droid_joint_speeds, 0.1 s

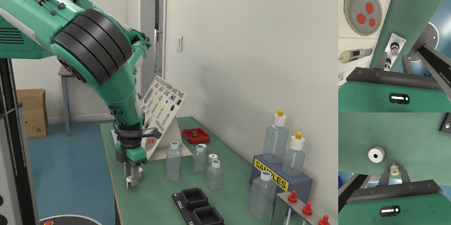R joints 68 38 -124 108 -128 55 -129, 398 -190 811, 0 -1 -100, 60 -80 0, 30. L joints 61 31 -109 120 50 -75 40, 340 84 888, 0 -1 -100, -85 -52 0, 43. Torso joints 818. Base. Camera 480 -916 1280, 5 95 -31, 100 -4 3

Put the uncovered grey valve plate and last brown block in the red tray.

[0.00, 0.00, 0.00, 0.00, 0.00, 0.00, 0.00, 1.00, -0.02, 0.01, -0.01, -0.01, -0.02, 0.02, -0.01, 0.60, 0.000, 0.000, 0.000, 0.00]
